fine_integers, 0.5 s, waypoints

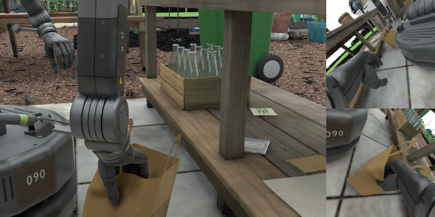R 28 -452 191, -1 0 -100, 93 37 0, 0, tips 16 42 123, 22 56 124, 4 54 124, -12 53 120, -24 51 106. L 428 117 330, -12 -32 -94, 32 89 -34, 44, tips 15 -17 124, 21 -76 125, 4 -76 125, -12 -77 122, -28 -78 109. Camera -448 -853 550, 81 51 -28, 53 -85 -1
2828,-45177,19089,-17676,-25923,50,0,1577,4220,12310,2190,5554,12444,402,5360,12433,-1186,5294,12014,-2445,5096,10583,42756,11699,32952,-5224,-29926,5174,4399,1483,-1712,12417,2096,-7586,12535,413,-7637,12531,-1241,-7699,12165,-2751,-7848,10926

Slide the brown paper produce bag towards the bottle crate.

5771,-43373,29210,-17665,-26517,474,0,1615,4741,12136,2099,4962,12244,431,5168,12360,-1182,5277,12006,-2428,5081,10573,42767,11713,32931,-5223,-29922,5173,4431,1492,-1659,12439,2094,-7568,12556,412,-7631,12535,-1243,-7682,12163,-2748,-7844,10929
